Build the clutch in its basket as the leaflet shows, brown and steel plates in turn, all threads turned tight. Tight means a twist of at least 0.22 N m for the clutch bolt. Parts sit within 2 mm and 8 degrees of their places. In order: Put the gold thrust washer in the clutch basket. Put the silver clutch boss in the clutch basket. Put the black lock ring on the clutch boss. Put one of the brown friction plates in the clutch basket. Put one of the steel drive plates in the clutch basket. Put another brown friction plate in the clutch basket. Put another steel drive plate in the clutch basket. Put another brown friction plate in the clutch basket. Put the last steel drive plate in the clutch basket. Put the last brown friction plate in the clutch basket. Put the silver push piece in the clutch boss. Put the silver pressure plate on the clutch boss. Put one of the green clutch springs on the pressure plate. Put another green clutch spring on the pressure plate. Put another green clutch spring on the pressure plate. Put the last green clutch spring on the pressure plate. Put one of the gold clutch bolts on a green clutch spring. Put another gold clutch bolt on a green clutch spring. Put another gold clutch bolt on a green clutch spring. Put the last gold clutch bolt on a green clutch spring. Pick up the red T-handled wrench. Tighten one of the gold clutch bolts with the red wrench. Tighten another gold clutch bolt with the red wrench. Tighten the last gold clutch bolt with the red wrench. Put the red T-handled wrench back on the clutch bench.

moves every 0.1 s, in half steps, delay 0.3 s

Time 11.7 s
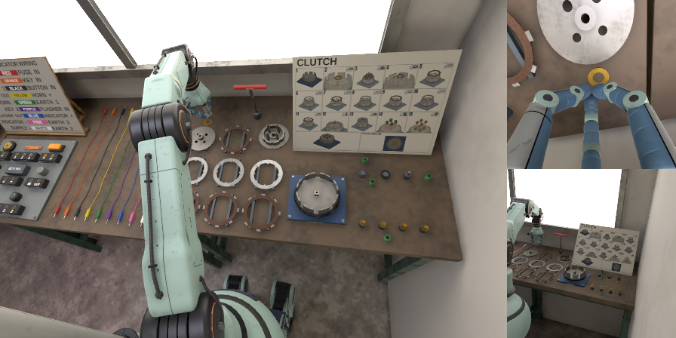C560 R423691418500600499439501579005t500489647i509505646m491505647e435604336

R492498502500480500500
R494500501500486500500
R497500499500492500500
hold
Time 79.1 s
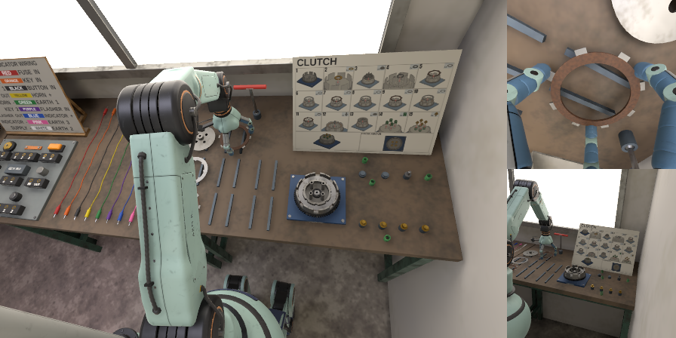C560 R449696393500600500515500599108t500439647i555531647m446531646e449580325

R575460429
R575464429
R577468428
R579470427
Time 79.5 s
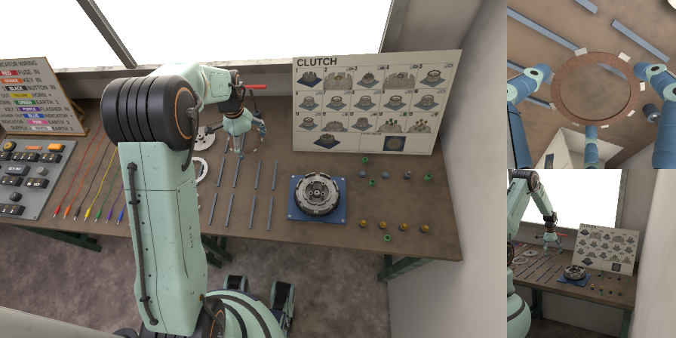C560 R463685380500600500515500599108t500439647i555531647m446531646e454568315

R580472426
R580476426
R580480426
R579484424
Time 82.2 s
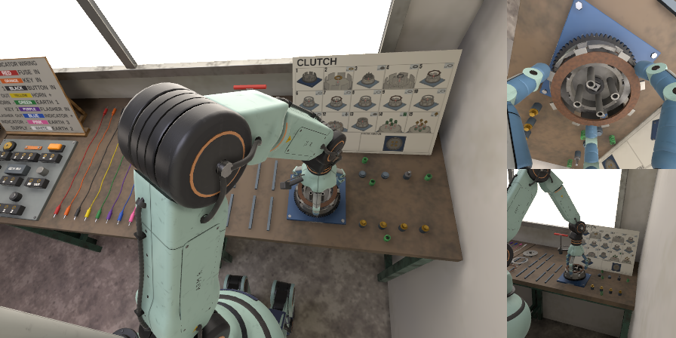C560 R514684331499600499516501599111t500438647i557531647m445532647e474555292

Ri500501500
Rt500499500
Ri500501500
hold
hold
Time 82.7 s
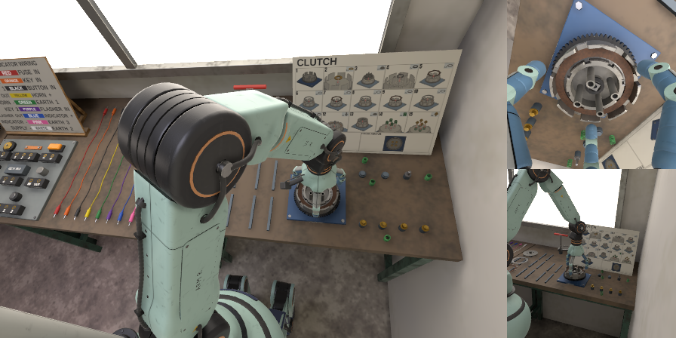C560 R514684331499600499516501599119t500432647i559533647m441534647e474555292

R496480502t500503500i498499500m503499500
R487462505t500507501i493496501m508496501
R453468514500498500500t500502500i499500500m501499500
R420486525500496500500t500504501i495497501m505497501
R402498533500496500500t500499500i499500500m501500500
R400504534500494500500t500503500i494497500m506497500
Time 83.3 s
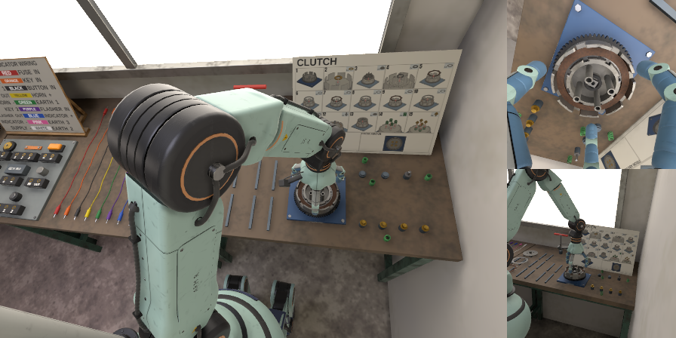C560 R513680332499600499516501599114t500435647i557532647m444532647e472553290

R397506533501492502500t500498499i502502499m497502499
R397508533501492502500i503502499
R398510535501490502500
R398512535499490503500
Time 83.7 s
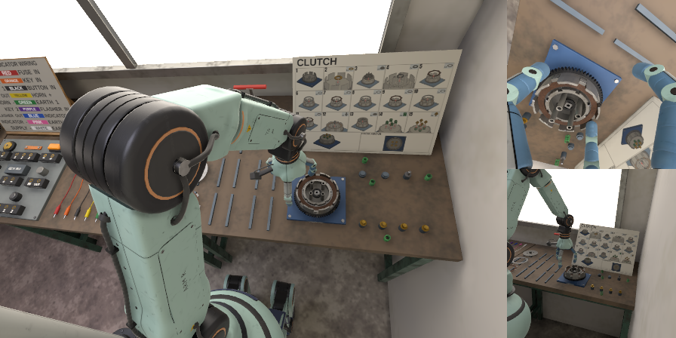C560 R494679338500600499513501599107t500437647i553531648m448530647e463551289

R397512533499492503500
R397514533501492502500
R397514533501490502500
R400516534501490502500
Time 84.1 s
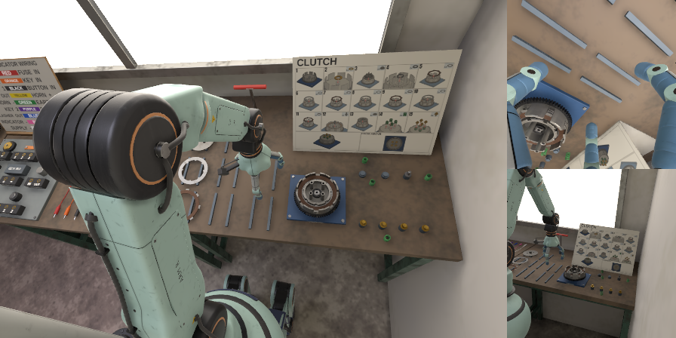C560 R472681346500600499506501600113t500435647i556532647m444532647e456551292

R398516535501492502500
R398516535501492502500
R400518534501490502500
R400522534499490503500
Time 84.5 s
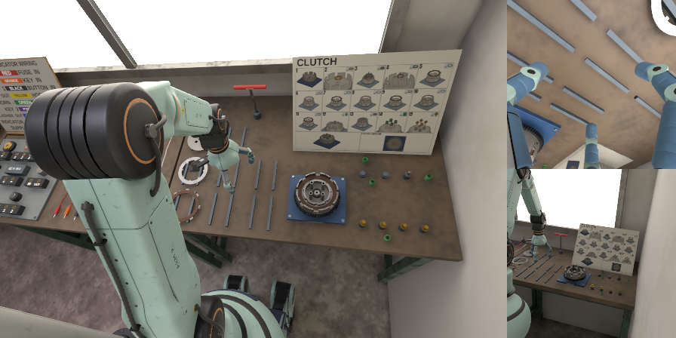C560 R450684353501600499499501600113t500435647i556533647m444533647e449554297

R402524533499494503500
R409524529501496502500
R430524522
R454522516
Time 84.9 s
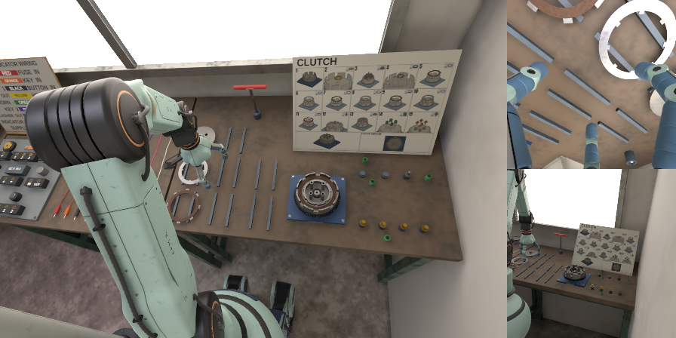C560 R428687360501600499492501600113t500435647i556533647m444533647e440559305

R478514510
hold
hold
hold
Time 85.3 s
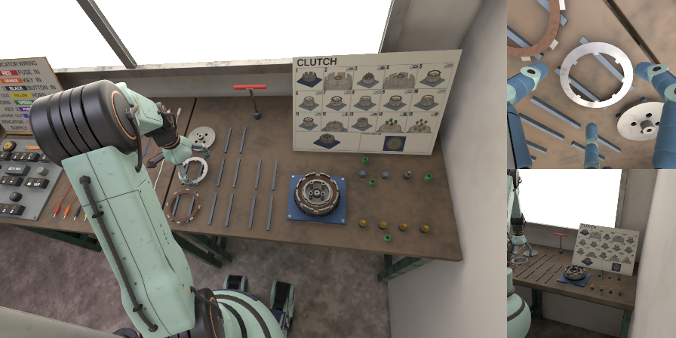C560 R412693365500600499491501600113t500435647i556533647m444533647e433565311

R500516500
R501530502
R501534502
R501526502
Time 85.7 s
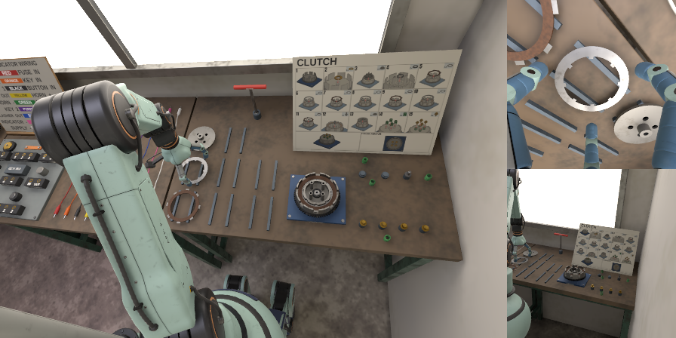C560 R411693366500600499491501600113t500435647i556533647m444533647e432566311

R502516499
hold
hold
hold
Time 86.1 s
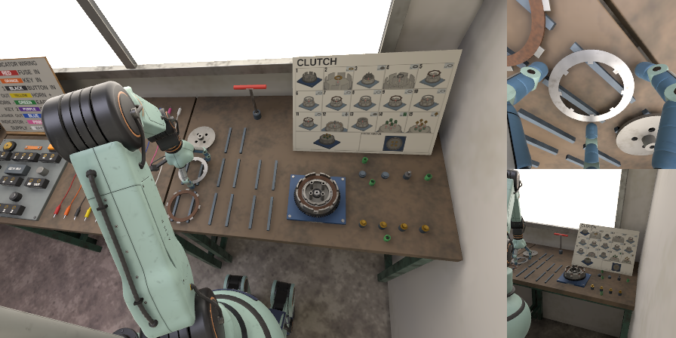C560 R412700366500600499491501600113t500435647i556533647m444533647e432569315

Rt500514500i490494500m510493500
hold
Ri490494500m511493500
Rt500498500i497498501m503498501
Rt500502500i493496501m508495501
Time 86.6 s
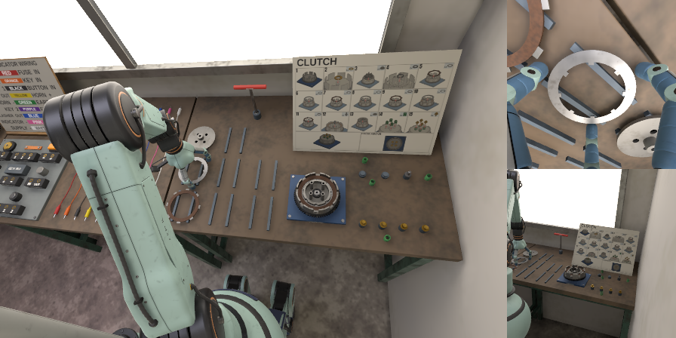C560 R412700366500600500491500600110t500438647i555532647m445532646e431570315

Rt500505500i490494501m511494501
Rt500507500
Rt500508500i489494500m512494500
hold
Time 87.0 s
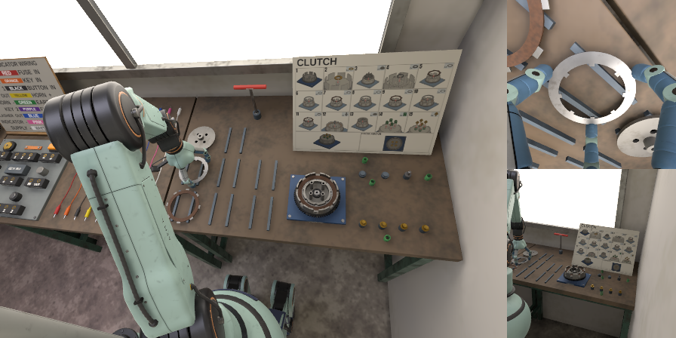C560 R412700366500600500491500600104t500441647i552530647m447530646e431570315

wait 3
R499490498
R499472498
R513452495
R541440487
R566440480
R584448474
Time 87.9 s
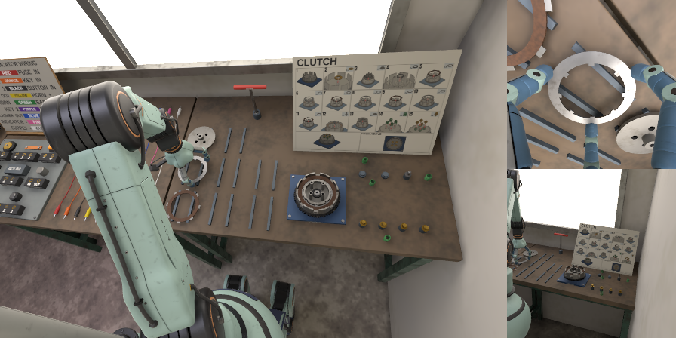C560 R412697366500600500491500600102t500442647i552529647m448530646e432568313

R593458470499500498500
R597464469
R599470468
R599474468
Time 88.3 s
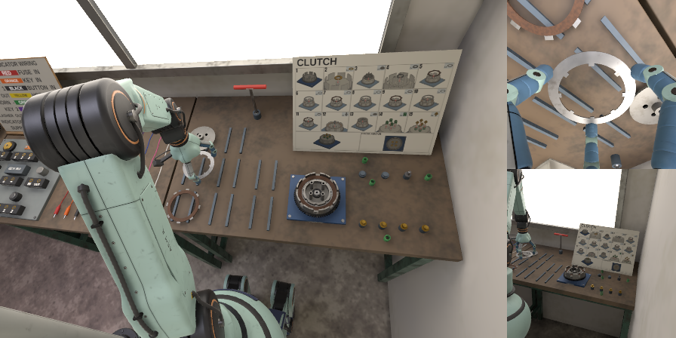C560 R424685362499600500491500600102t500442647i552529647m448530646e440559304

R601476467
R603478467
R603480467499502498500
R601484467
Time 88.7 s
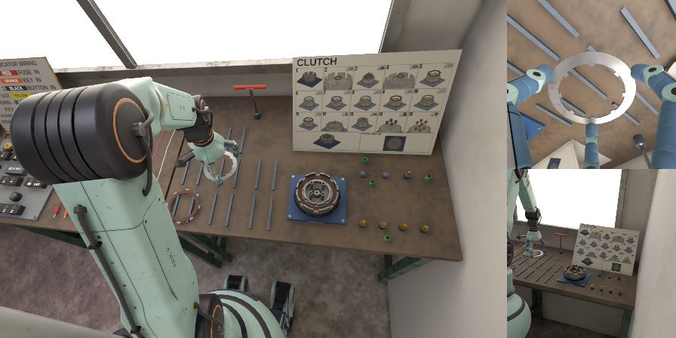C560 R445678355500600500491500600102t500442647i552529647m448530646e448552295

R603486467
R603490467
R604494468
R605498467
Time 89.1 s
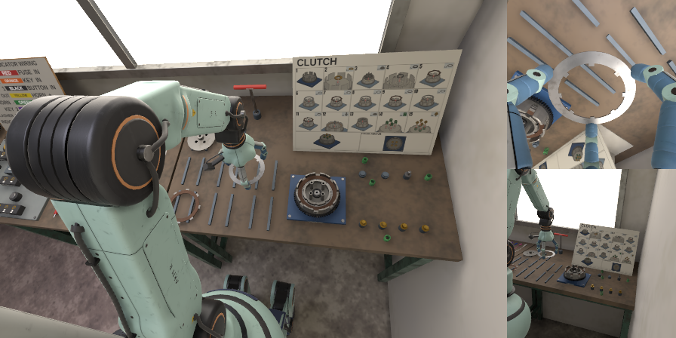C560 R467674348499600500491500600102t500442647i552529647m448530646e454549288

R604504466
R603512467
R596524470
R584538474498502496500
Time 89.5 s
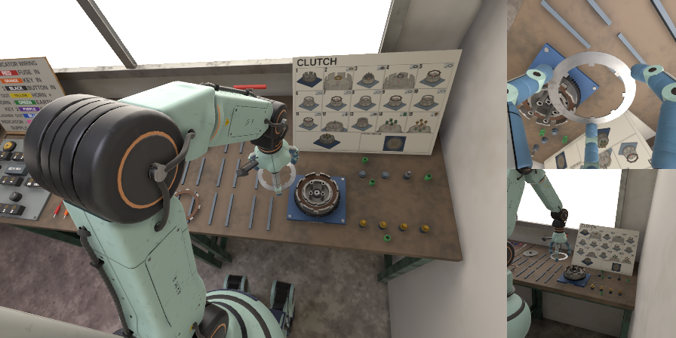C560 R490672340499600500491500600102t500442647i552529647m448530646e460548285

R561544482
R534542491i489495500m511493500
R511530496
hold
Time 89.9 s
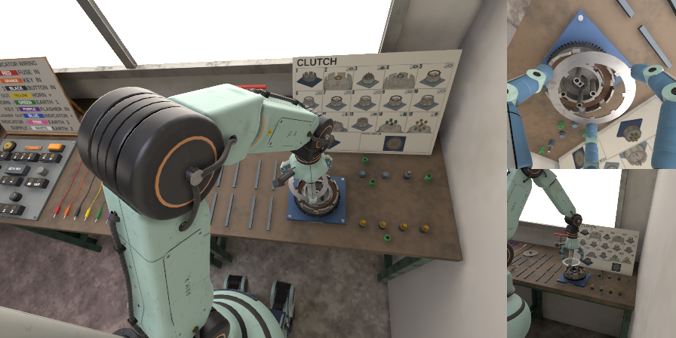C560 R510677334499600499492500600102t500442647i552529647m448530646e469552288

R500502500
hold
hold
R500504500501498502500
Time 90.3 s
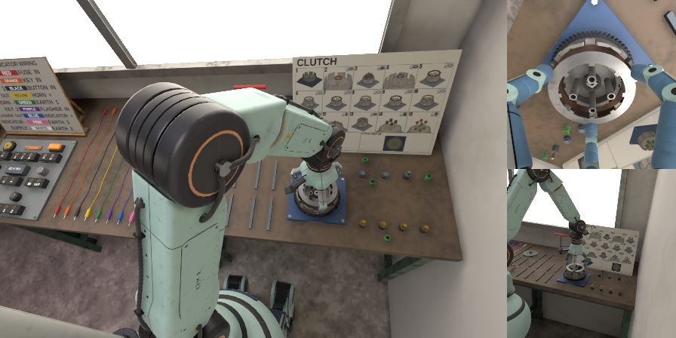C560 R514683332500600499492501600102t500442647i551530647m448529646e474555292

R497506499
hold
hold
hold
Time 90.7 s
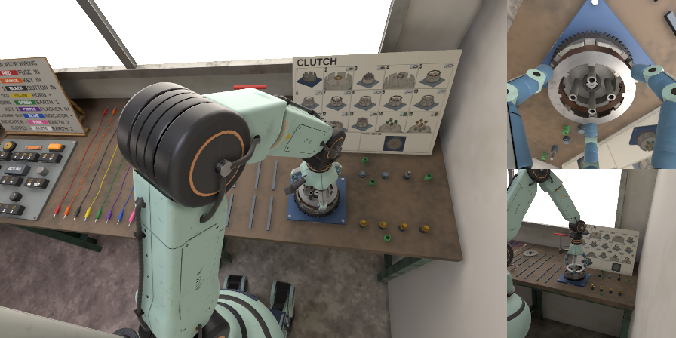C560 R514684332499600499491500600102t500442647i551530647m448529646e474555292

Rt500504500i495497500m506497500
Rt500501500i500500501m500500501
Rt500498500i502501500m498501500
Rt500496500i503502500m496502500
Rt500495500i503502500
Rm498501500
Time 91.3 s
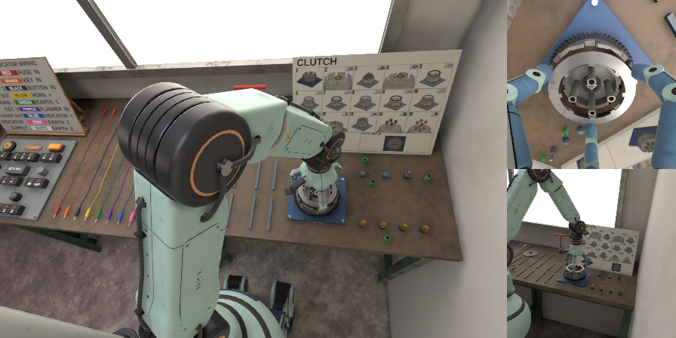C560 R514684332499600500491500600105t500441647i553530647m447530647e474555292

hold
hold
hold
Rm500501500
Ri500500499
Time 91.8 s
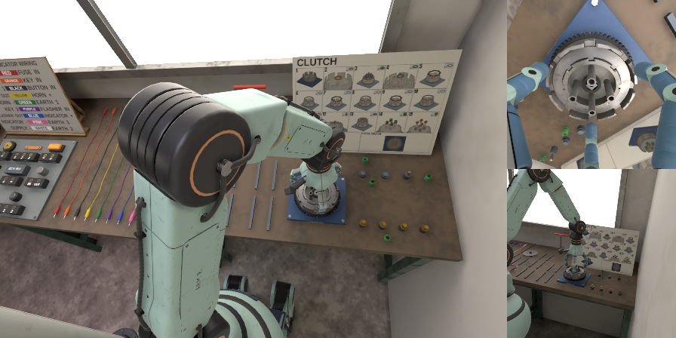C560 R514684332499600500491500600112t500436647i555532647m444532647e474555292

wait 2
R497480499t500496500i503502500m498501500
R487462501
R452468499t500497500m498501500
R416486501500502500500
R397498499500504500500
R394502499501506502500
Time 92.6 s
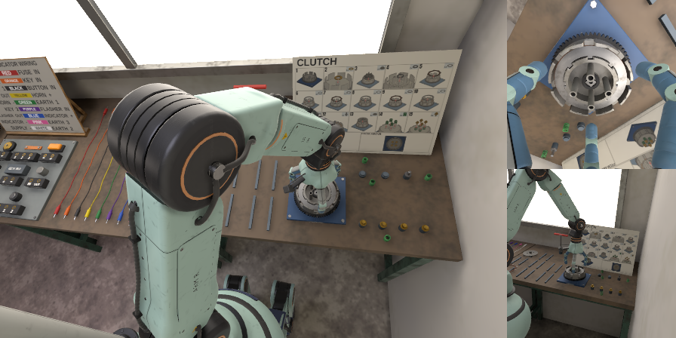C560 R513680332499600500492500600117t500433647i557533647m443533647e472553290

R394506499501508502500
R393508500499508503500
R391510501499508503500
R394512501501508502500
